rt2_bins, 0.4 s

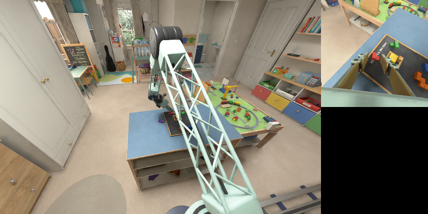R 930 -76 82, 29 -54 -79, -88 -48 0, 52. Camera 64 193 816, 77 -15 -62, -19 -98 0

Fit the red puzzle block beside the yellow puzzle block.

0 130 125 123 128 129 127 205
